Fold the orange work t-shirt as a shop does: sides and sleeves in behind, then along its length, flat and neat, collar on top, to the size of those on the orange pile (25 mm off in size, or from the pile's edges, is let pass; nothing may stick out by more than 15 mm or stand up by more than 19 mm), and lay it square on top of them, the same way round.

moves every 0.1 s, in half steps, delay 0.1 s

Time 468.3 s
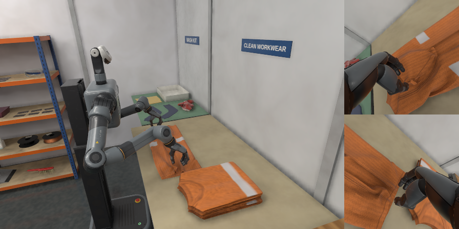C521 R496672503486599497596514523033t517522623i526571625m506571624r485571621e405628449 L457672627487599496405487472032t517478623i526429624m506429624r485429621e358651642

L501500502500502500500
L500500500
L500500500500500500500
Rt500498500i500503500m500503500r500503500 L501500497t500503500i500497500m500497500r500497500
R504500500502496499500 L503498486500504500500
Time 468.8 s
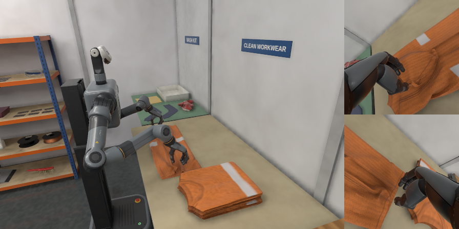C521 R496672503486599497596514523033t517522623i526571625m506571624r485571621e405628449 L458671627487599496405487473032t517478623i526429624m506429624r485429621e359651643

R509498501502492499500t500498500 L507494474500510500500t500502500
R512498502502490499500 L508492467500512500500
R512498504502490499500 L509492464499512498500
R512498504501488497500e510490494 L510494460499514498500
R512496504501486497500 L510492455500514500500
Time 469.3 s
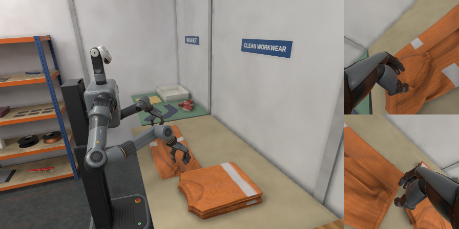C521 R499671504487599497594513530038t517520623i526574625m506574624r485574621e407627448 L460670621487599497403487480038t517480623i526426625m506426624r485426621e363653643

R514496503502486499500 L509492453498516501500
R516498502502486499500 L511492452497516499500
R517498504503486497500 L511492448499518498500
R516496507503486497500 L510492444499518498500
R517498504502484499500 L512494444499518498500
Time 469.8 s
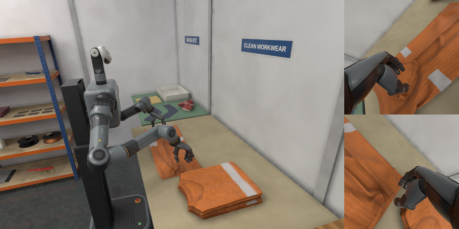C521 R503671505489599497590511543038t517520623i526574625m506574624r485574621e411625447 L463668607488599499401488495038t517480623i526426625m506426624r485426621e371655642

R517498506502482499500 L511494442497520499500
R519498505504482499500 L512492439498520501500
R519498505503482497500 L511494437500520500500
R519498503503484497500 L511494435499522498500
R519498505504482499500 L510494434497522499500
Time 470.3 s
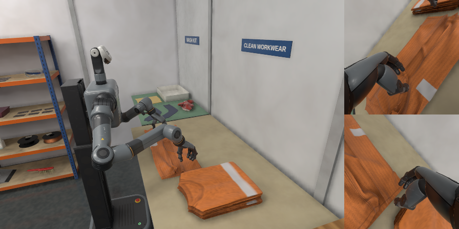C521 R509670506492600498581508558038t517520623i526574625m506574624r485574621e417623447 L466666589488599501402488516038t517480623i526426625m506426624r485426621e384657638

R519498505504482499500 L510494434497522499500
R520498507503480497500 L510496434499522498500
R520498507503480497500 L509496432499522498500
R521498504503482497500 L508496430497524499500
R521500504504480499500 L508498430497524499500e548494485
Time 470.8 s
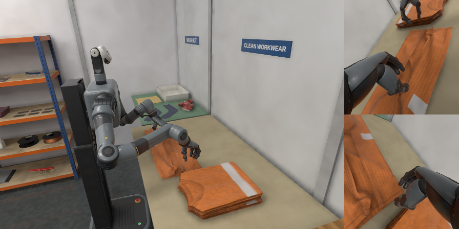C521 R514670508494600500569504572038t517520623i526574625m506574624r485574621e424622448 L469665571490599503407489536038t517480623i526426625m506426624r485426621e395657631

R520500507502480499500 L508498428499522498500e558486500
R522500506501480497500 L508500430499522498500e564482502
R522502506503480497500 L508500430497524499500e567476505
R520504507504480499500 L508502430497524499500e572470508
R519504505504482499500 L507504431497522499500e576464506
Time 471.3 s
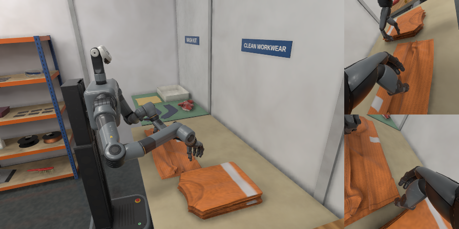C521 R520670509496600501556501583038t517520623i526574625m506574624r485574621e430623450 L471664553491600504416490554038t517480623i526426625m506426624r485426621e410653631

R521506504503482497500 L507504431497522499500e574460502
R519506505503480497500 L507504432497522499500e569458496
R517508506503480497500 L505506433497522499500e553468481
R517510504501482497500 L505508433497522499500
R516512502502482499500 L506508435497522499500
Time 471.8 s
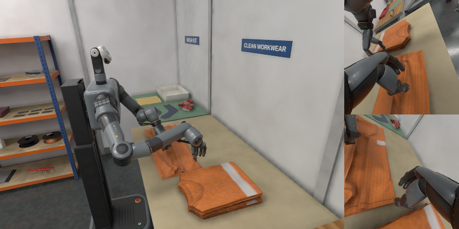C521 R525672511498600504540498592038t517520623i526574625m506574624r485574621e437624454 L473666534493600505430491571038t517480623i526426625m506426624r485426621e429643629

R514514503504482499500 L505510438497520499500
R512516502503484497500 L503512438497520499500
R508516503501484497500 L504514440497520497500
R505516502502484499500 L504516445497520497500
R505514502502484499500 L503516447499518498500e523474467
